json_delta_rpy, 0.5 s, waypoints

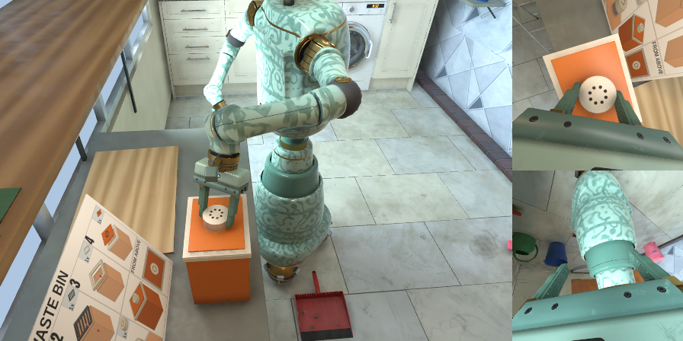R 189 -255 690, -33 55 -77, -87 -50 1, 110. L 513 614 1073, 25 24 -94, 68 -73 0, 60. Base. Camera 638 1172 1672, -28 -72 -64, -93 36 1

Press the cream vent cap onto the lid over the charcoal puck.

{"right": {"position": {"x": -0.3, "y": -0.3, "z": -0.1}, "rotation": {"roll": 0.4, "pitch": -0.2, "yaw": 0.2}}, "left": {"position": {"x": 0.6, "y": -0.5, "z": 14.1}, "rotation": {"roll": -0.2, "pitch": 0.0, "yaw": -0.1}, "grip": 0.74}, "base": {"forward": 0.0, "left": -0.1, "turn_left": 0.0}}
